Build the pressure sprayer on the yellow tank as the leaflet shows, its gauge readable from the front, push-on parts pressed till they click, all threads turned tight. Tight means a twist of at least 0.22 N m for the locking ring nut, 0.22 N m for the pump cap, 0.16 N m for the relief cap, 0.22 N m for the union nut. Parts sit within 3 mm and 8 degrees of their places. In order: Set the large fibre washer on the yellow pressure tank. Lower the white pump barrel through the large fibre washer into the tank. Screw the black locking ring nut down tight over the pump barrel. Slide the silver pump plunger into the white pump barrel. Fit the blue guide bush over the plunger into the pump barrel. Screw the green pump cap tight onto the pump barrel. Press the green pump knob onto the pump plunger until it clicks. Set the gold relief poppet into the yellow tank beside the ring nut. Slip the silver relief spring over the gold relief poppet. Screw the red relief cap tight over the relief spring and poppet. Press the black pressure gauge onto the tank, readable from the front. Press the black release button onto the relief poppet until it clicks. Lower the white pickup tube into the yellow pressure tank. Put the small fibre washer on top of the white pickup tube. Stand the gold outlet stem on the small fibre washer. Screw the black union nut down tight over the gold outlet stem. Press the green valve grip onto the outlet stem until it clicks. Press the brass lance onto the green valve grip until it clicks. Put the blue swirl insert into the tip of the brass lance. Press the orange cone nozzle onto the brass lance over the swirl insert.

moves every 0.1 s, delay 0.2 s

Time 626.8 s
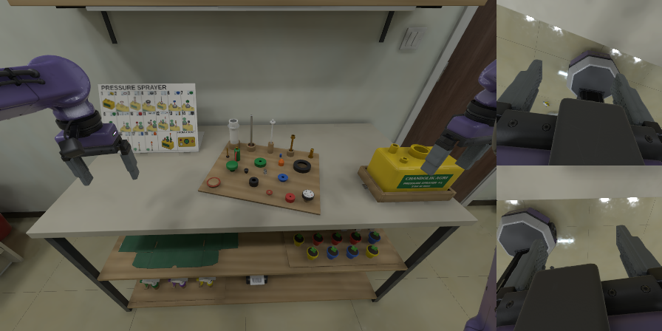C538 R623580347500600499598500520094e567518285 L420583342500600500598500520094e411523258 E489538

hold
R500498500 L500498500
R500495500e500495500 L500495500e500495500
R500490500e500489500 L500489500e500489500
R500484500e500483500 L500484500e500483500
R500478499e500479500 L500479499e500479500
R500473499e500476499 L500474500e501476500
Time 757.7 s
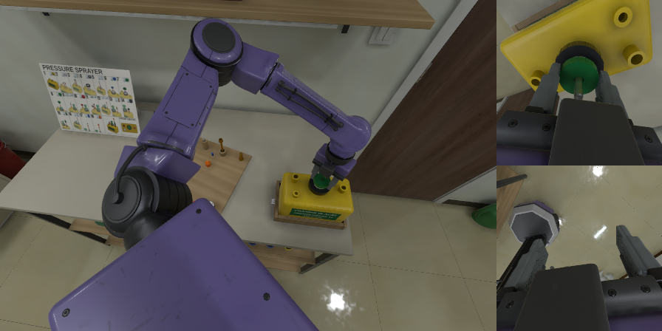C556 R665574188500600499567500426094e583512205 L561641330501600500432500573049e486552348 E548556

hold
hold
hold
L500500500501489500510
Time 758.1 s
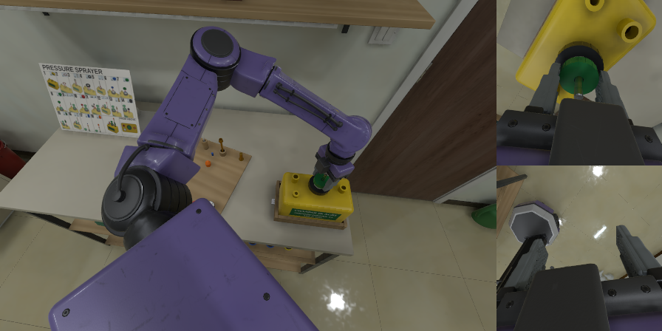C556 R665574188500600499567500426094e583512205 L561641330500600500465500594049e485555349 E548556

L500500500501476500509e502495498
L500500499501458500500
L500500499500444500500
L499500500500436500500e506483492
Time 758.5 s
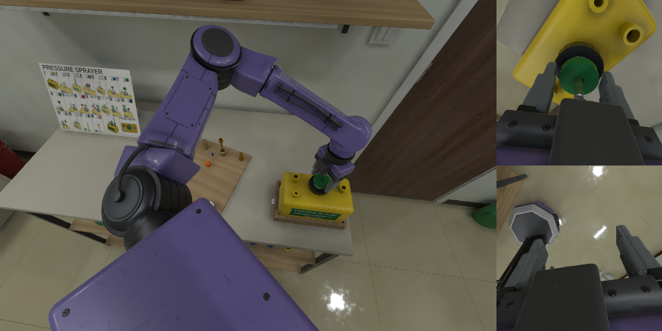C556 R665574188500600499567500426094e583512205 L561641330500600500455500589058e486554349 E548556

L499500501500433500500
L500500500500433500500
L500499500500433500500e509480488
L500499500500433499500
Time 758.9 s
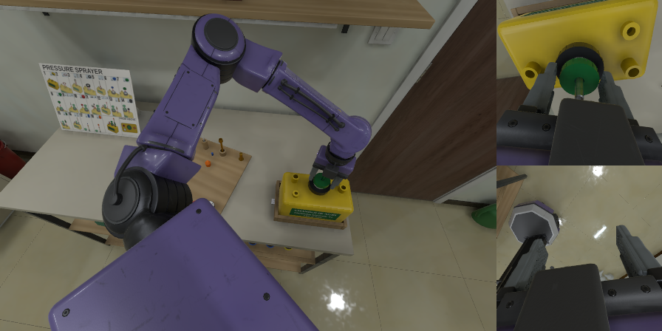C556 R665574188500600499567500426094e583512205 L561641330500600500407500537058e488548346 E548556

L500499500500434499500
L500500500500434500500e511480484
L500500500500433500500
L500500500500433500500
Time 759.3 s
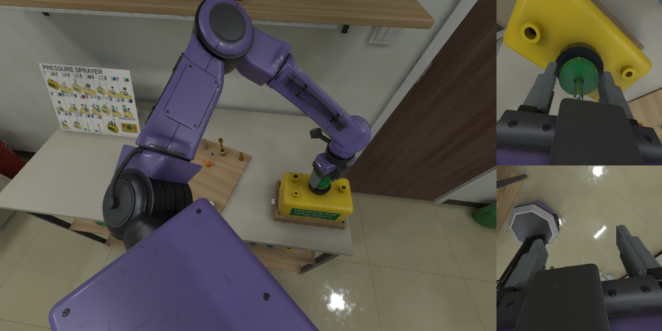C556 R665574188500600499567500426094e583512205 L561641330500600500410500456058e491541342 E548556

L500500500500433500500e514480478
L500500500500434500500
L500499500500433500500
L499499500500433500500e514484475
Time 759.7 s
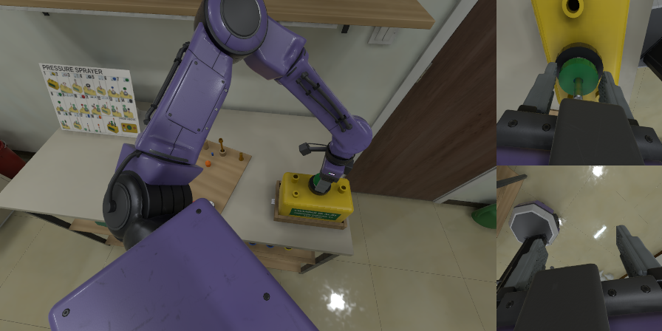C556 R665574188500600499567500426094e583512205 L561642330500600500471500404058e496533334 E548556

L499499500500433500500
L499500500500434500500
L500500501500434500500
L500500501501434500500e515491472
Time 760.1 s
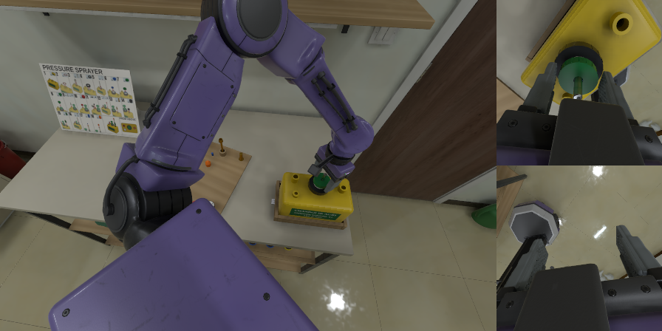C556 R665574188500600499567500426094e583512205 L561641330500600500551500414058e501527325 E548556

L500500500501433500500
L499500500500433500500
L500500500500435499500
L500500500500445499500
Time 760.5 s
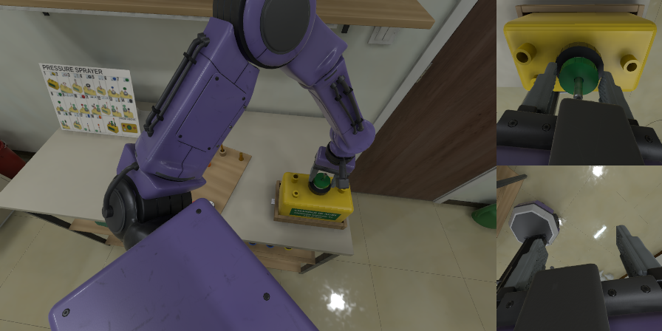C556 R665574188500600499567500426094e583512205 L561641330499600501598501478058e507524315 E548556

L500500500501458500500
L500499500500476500500
L500500500500489500500
L500500500
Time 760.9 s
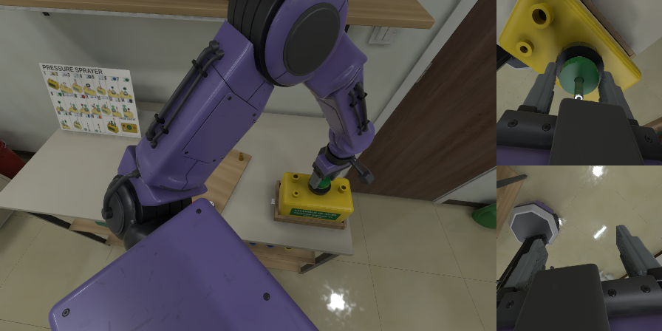C556 R665574188500600499567500426094e583512205 L561641330500600500588500547058e511523306 E548556

hold
L499500500
L499500500500503500485
L500500500500511500500
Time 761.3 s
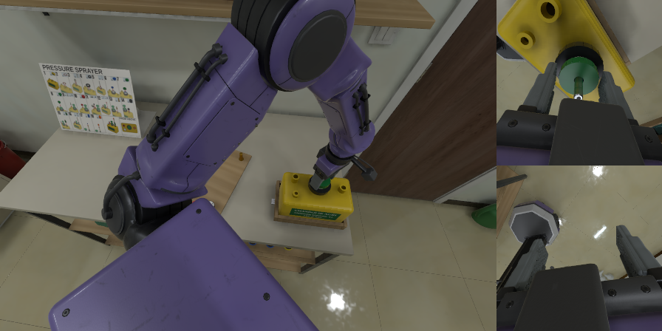C556 R665574188500600499567500426094e583512205 L561641330500600500583500555058e512523305 E548556

L500500500500523500500
L500500499500539500500e491501519
L500500500500553500500
L500500500500560500500
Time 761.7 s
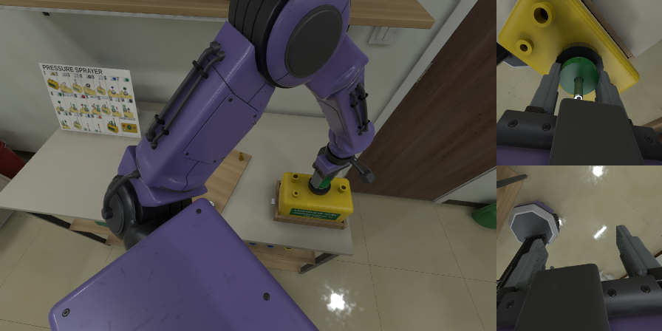C556 R665574188500600500567500426094e583512205 L561641330500600500592500540048e511523306 E548556

L500500500499563501500
L500500499499563501500
L500500499499563501500e484510529
L500500500500563501500
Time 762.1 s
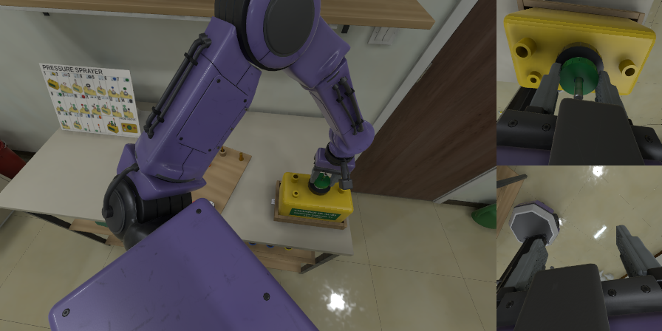C556 R665574188500600500567500426094e583512205 L561642330500600501595500469048e507524315 E548556

L500500500500563500500
L500500499500563500500
L500500499500563500500e485516527
L500500499500563501500
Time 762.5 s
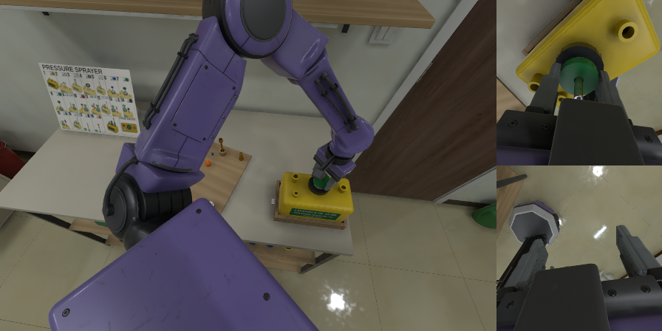C556 R665574188500600500567500426094e583512205 L561641330500600500546500411048e501527325 E548556

L500500500500563501500
L500500500499563500500
L500500499499563500500e486521523
L500500499499563500500
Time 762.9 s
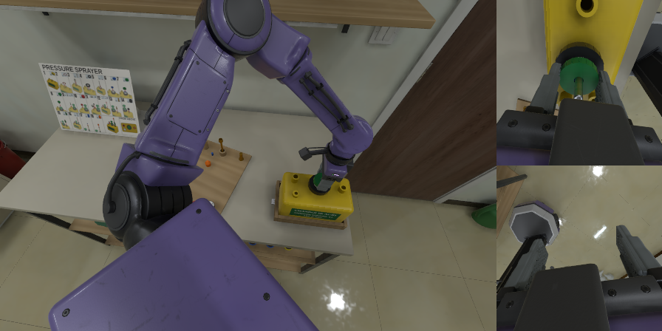C556 R665574188500600500567500426094e583512204 L561641330500600501470501405048e496533333 E548556

L500500499500561501500
L500500500500552501500e491518514
L500500499500540501500
L500500499499523501500
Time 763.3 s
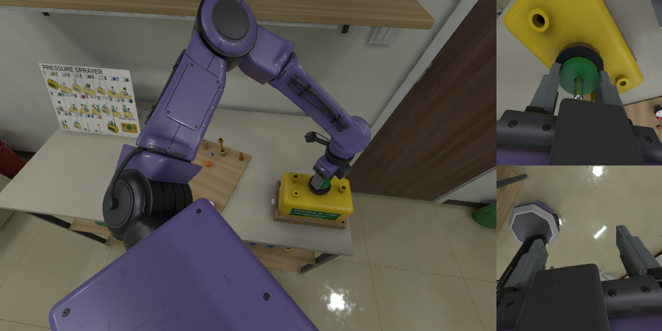C556 R665574188500600499567500426094e583512204 L561642330500600501412501452048e492540340 E548556

hold
hold
L500500500500501500500
hold
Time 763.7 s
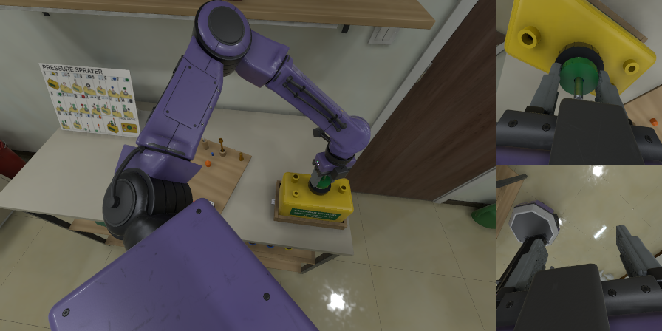C556 R665574188500600499567500426094e583512205 L561642330500600500403500478048e490543343 E548556

hold
hold
L500500500500504500490
L500500500500509501500
L500500500500513501500
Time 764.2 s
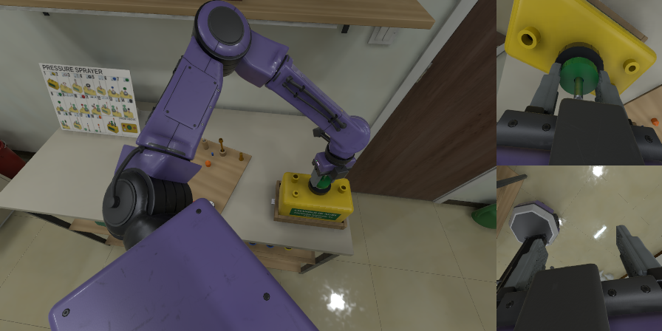C556 R665574188500600500567500426094e583512205 L561642330500600500402500479048e490543344 E548556

L500500500500514501500
L500500500500514501500
L500500500500513501500
L500500500500513501500
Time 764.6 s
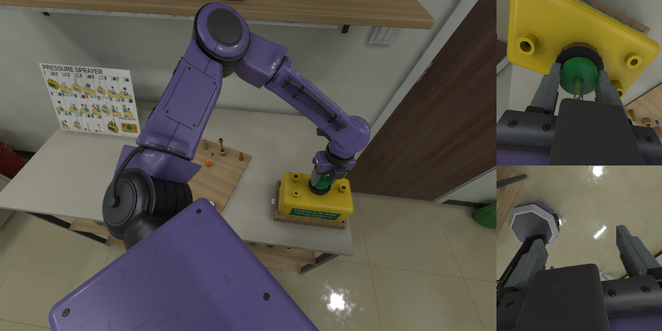C556 R665574188500600499567500426094e583512205 L561642330500600500400501493048e489544344 E548556

L500500500500514501500
L500500500500514501500
L500500500500514501500
L500500500500514501500e498506503
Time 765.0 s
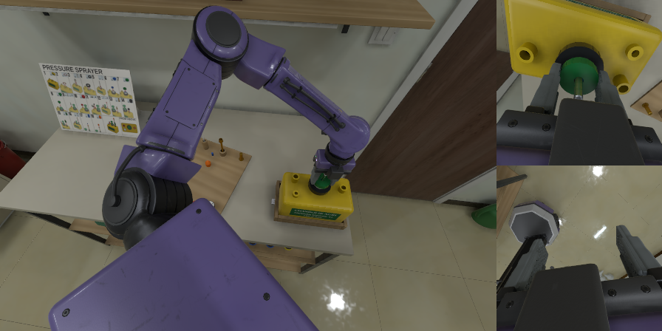C556 R665574188500600500567500426094e583512205 L561642330501600500401501510048e489546345 E548556

L500500500500514501500
L500500500500513501500
L500500500500513501500
L500500499501514501500
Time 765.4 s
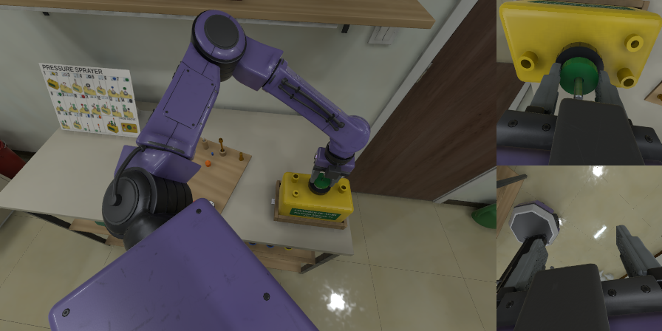C556 R665574188500600500567500426094e583512205 L561642330500600500404500527048e488547346 E548556

L500500499501514501500
L500500500501514501500
L500500500501514501500
L500500500500496500500
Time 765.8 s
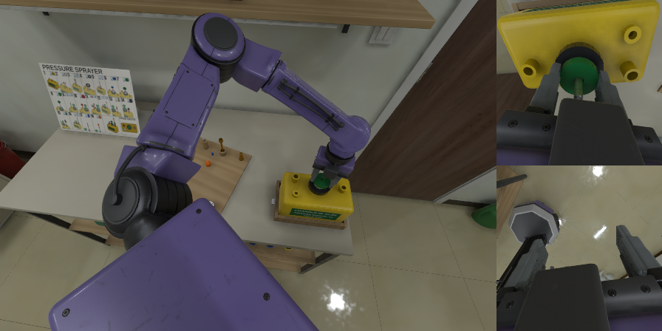C556 R665574188500600499567500426094e583512205 L561642330501600500409500542048e488549347 E548556

hold
hold
hold
hold
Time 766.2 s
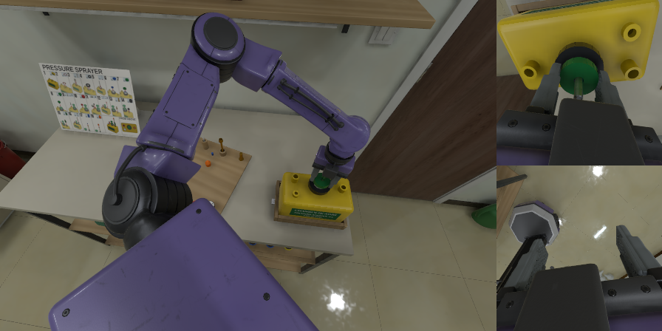C556 R665574188500600500567500426094e583512205 L561642330501600500409500542048e487549347 E548556

L500500499500502500500
L501500499500505500500
L501500499500508500500
L501500499500510500500
L501499499500512500500
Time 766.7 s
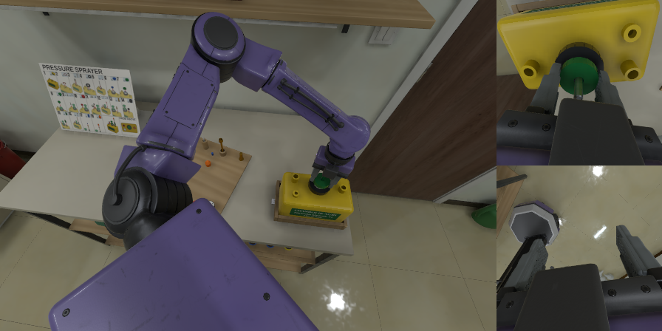C556 R665574188500600499567500426094e583512205 L561642330501600500410500543047e487548347 E548556

L501499499500512500500
hold
hold
hold
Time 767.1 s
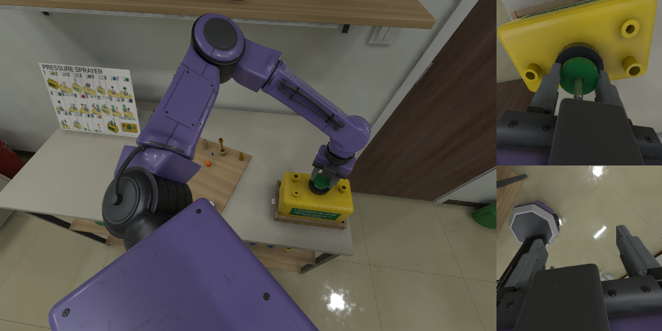C556 R665574188500600499567500426094e583512204 L561642330500600500414500551047e487549347 E548556

L500500499500500500500
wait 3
L501500499500500500512
hold
L500500500
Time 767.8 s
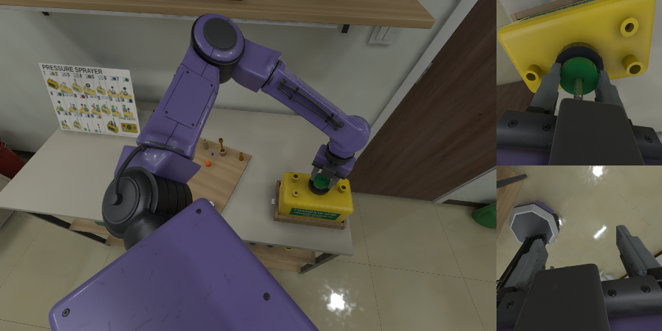C556 R665574188500600499567500426094e583512205 L561642330500600500415500553047e487549347 E548556

hold
hold
L500498500500495500500
L500496499500485500500
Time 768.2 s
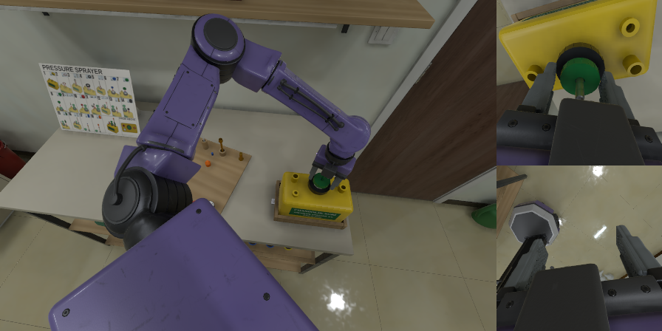C556 R665574188500600500567500426094e583512205 L561642330500600500415500553059e487549347 E548556

L501493499500468500500
L500491499500454500500e503482491
L500490499500445500500e504479489
L500489499500441500500e504478487
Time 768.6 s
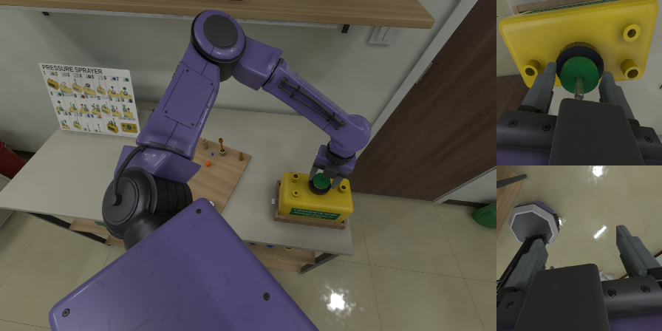C556 R665574188500600499567500426094e583512205 L561640330500600500407500538059e488547346 E548556

L500489500500440500500e505476485
L499489500499440500500e505476483
L499489500499440500500e506476482
L499490500500440500500e507476480
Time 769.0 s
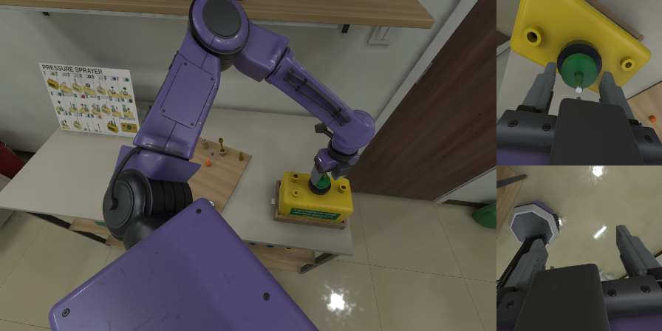C556 R665574188500600499567500426094e583512205 L561637330501600500405501469059e489539341 E548556

L500489500500440500500e508477479
L500489500500440500500e508478477
L500489500499440500500
L500490500500441500500
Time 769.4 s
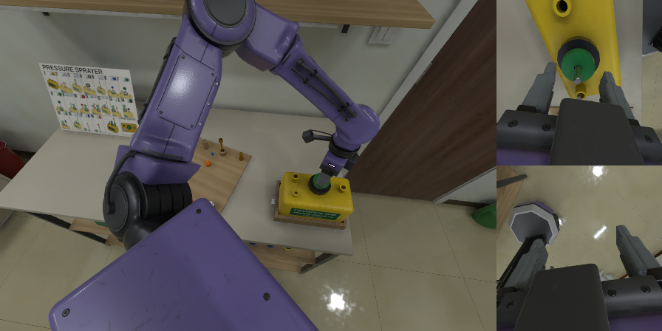C556 R665574188500600499567500426094e583512205 L561633330501600500451501413059e491530335 E548556

L500491501500449500500
L500492500500459500500
L500495500499475500500
L499498500500488500500
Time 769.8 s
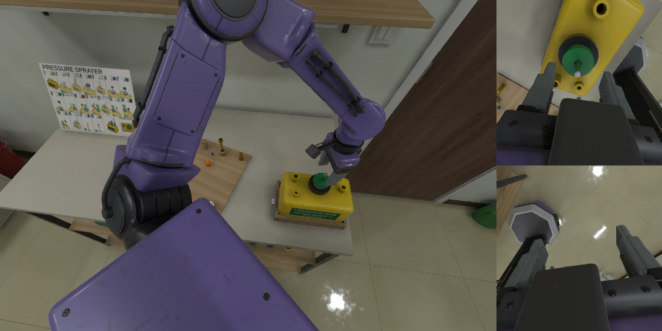C556 R665574188500600499567500426094e583512205 L561629330501600500520500402059e494523325 E548556

hold
hold
hold
L494491502500498500503
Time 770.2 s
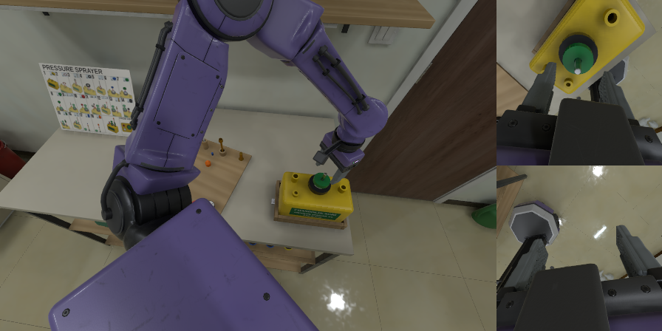C556 R665574188500600499567500426094e583512205 L561628330501600500542500409059e495521322 E548556

L486482504500496500500
L469480510500492500500e467485502
L453486514500490500500e458485503
L441496518499488500500
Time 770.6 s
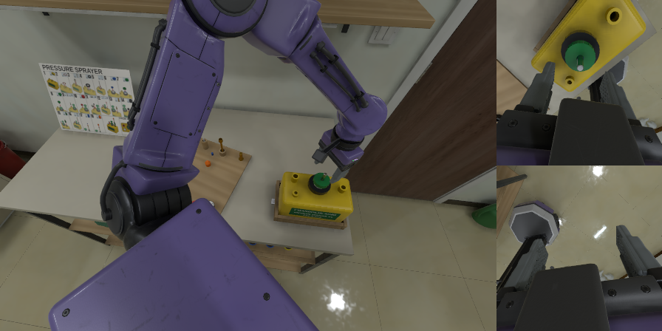C556 R665574188499600500567500426094e582512205 L559626331501600500544500410062e492519322 E548556

L436503519499487501500
L435509520500485501500
L436512519500484501500
L436515519500483501500
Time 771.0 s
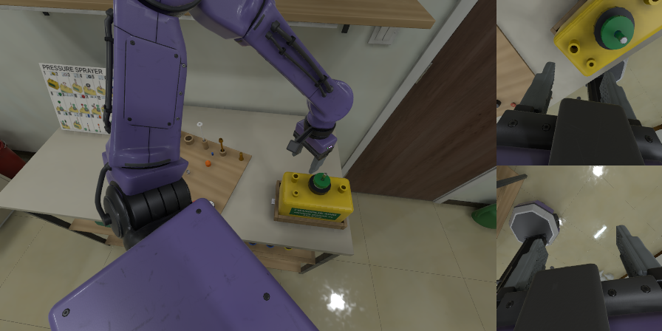C556 R665574188500600500567500426094e583512205 L541623336501600500555499417062e477514323 E548556

L436517519500482501500
L436518520500481501500e471499497
L436519520500480501500e474500498
L437520519500478501500e477502499
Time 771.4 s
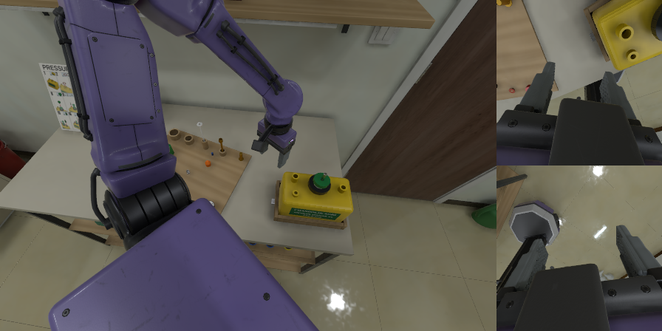C556 R665574188499600500567500426094e583512205 L518627343501600500571499430062e464512321 E548556

L437521519500477501500e484501498
L437522519501477501500e489502500
L437522519501477501500e493503502
L437522519500477501500e498504505
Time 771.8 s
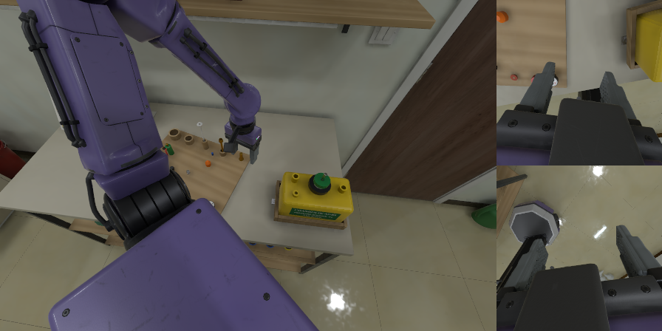C556 R665574188500600500567500426094e583512205 L496634350501600499587499451062e455512321 E548556

L437521520500477501500e501506509
L436521520500477501500e502508512
L436520520501477502500e498510515
L435519520501478502500e493514516
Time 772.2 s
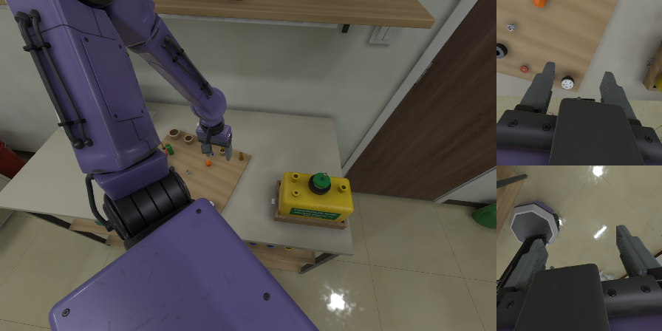C556 R665574188500600500567500426094e583512205 L474642357501600499597499477062e452514323 E548556

L435519519501479501500e487516516
L435519519500481501500e486519517
L435519519500482501500e485521518
L436519519500483501500e486524518
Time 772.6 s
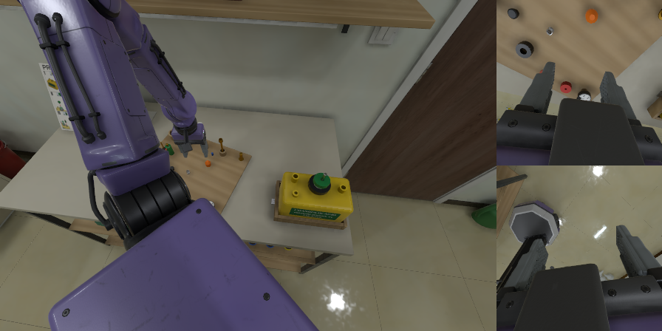C556 R665574188499600500567500426094e583512205 L452649364501600499600499504062e449519328 E548556

L436520519501484501500e486527519
L438522518501485501500e486531520
L440525517501486501500e483535520
L449527515500488501500
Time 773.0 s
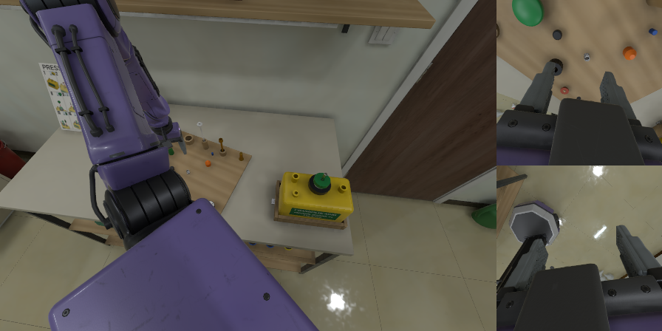C556 R665574188500600500567500426094e583512205 L430656370501600499597500525062e443527334 E548556

L460528512500490501500
L474526508501493501500
L485523504501495501500
L493515502
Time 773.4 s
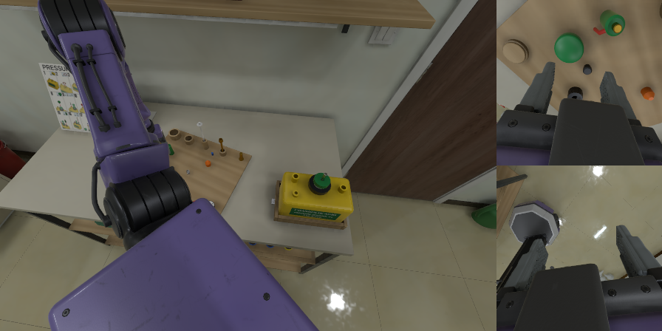C556 R665574188500600500567500426094e583512205 L411666376500600499592500540062e437539340 E548556

hold
hold
L501500500500500500500
hold
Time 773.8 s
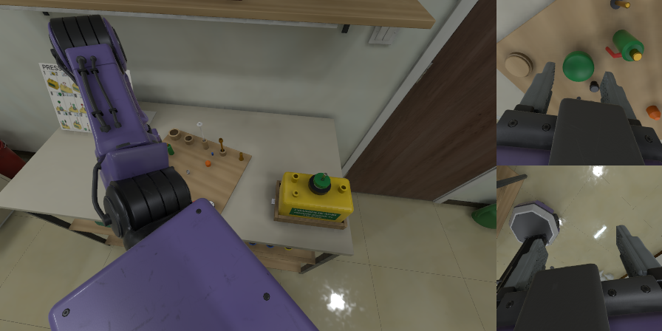C556 R665574188500600500567500426094e583512205 L407672377500600500590501544062e434546342 E548556

L500501500
L500509498
L501517497
L501523497
L500521499
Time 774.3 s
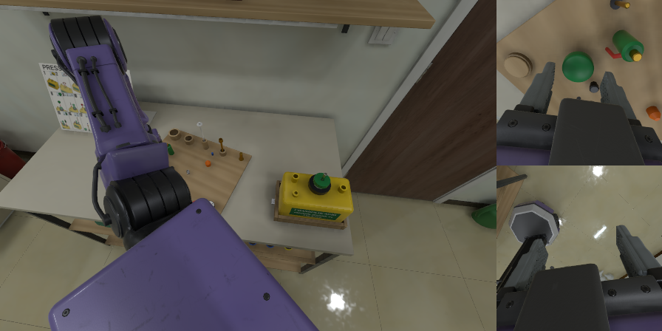C556 R665574188500600500567500426094e583512205 L407673377500600500590501544062e434546342 E548556

L500515499
hold
hold
hold
